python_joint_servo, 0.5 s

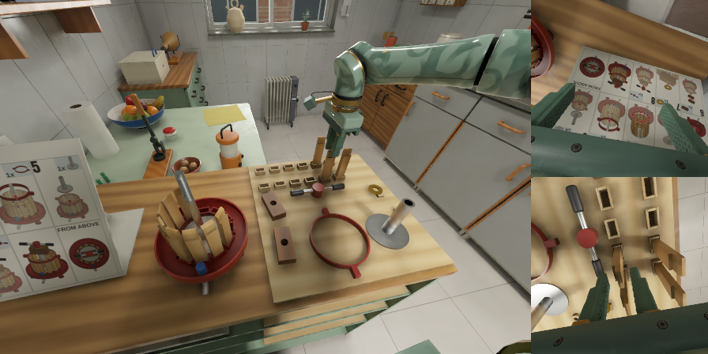R joints 128 45 -126 83 -96 94 -84, 561 -329 996, 0 0 -100, 100 -8 0, 28. L joints 153 76 -109 121 158 -131 94, 383 356 1142, 17 0 -99, 0 100 0, 110. Torso joints 278. Base. Head -16 43. Camera 170 -22 1318, 70 -20 -69, -27 -96 0
right.servo_j([2.232, 0.779, -2.199, 1.440, -1.680, 1.634, -1.464])
right.gripper.move(0.028)
left.servo_j([2.663, 1.323, -1.903, 2.118, 2.761, -2.287, 1.641])
left.gripper.move(0.110)
torso.move(0.278)
base.move(0.000, 0.000, 0.000)
head.move(-0.271, 0.755)

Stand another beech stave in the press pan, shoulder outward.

right.servo_j([2.214, 0.786, -2.197, 1.454, -1.690, 1.606, -1.448])
